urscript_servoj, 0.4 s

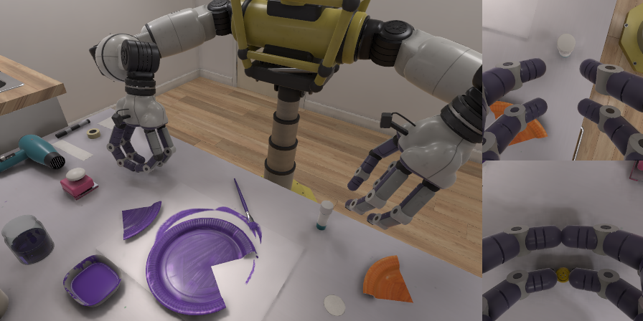R joints 73 36 -66 109 -114 97 -37, 741 -197 21, 30 7 -95, 22 -98 0, 0, tips 29 -12 210, 29 10 210, -29 20 211, -29 -20 211. L joints 67 65 -46 106 -77 96 -129, 645 443 138, 7 -40 -91, -98 -17 0, 41, tips 29 33 235, 29 -34 235, -29 -34 235, -29 34 235. Torso joints 467. Camera 1199 421 610, -69 -38 -61, -50 86 2
servoj([1.2820, 0.6254, -1.1573, 1.8975, -1.9922, 1.6845, -0.6458]) # right
rq_move(255) # right
set_thumb([0.029, -0.012, 0.210]) # right
set_index([0.029, 0.010, 0.210]) # right
set_middle([-0.029, 0.020, 0.211]) # right
set_ring([-0.029, -0.020, 0.211]) # right
servoj([1.1770, 1.1297, -0.8030, 1.8480, -1.3451, 1.6792, -2.2492]) # left
rq_move(203) # left
set_thumb([0.029, 0.033, 0.235]) # left
set_index([0.029, -0.034, 0.235]) # left
set_middle([-0.029, -0.034, 0.235]) # left
set_ring([-0.029, 0.034, 0.235]) # left
set_torso([0.467])

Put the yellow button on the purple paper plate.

servoj([1.3554, 0.5539, -1.1387, 1.8340, -1.9403, 1.7234, -0.6883]) # right
rq_move(254) # right
set_thumb([0.029, -0.011, 0.209]) # right
set_index([0.029, 0.008, 0.209]) # right
set_middle([-0.029, 0.016, 0.209]) # right
set_ring([-0.029, -0.016, 0.209]) # right
rq_move(202) # left
set_thumb([0.029, 0.034, 0.235]) # left
set_index([0.029, -0.034, 0.234]) # left
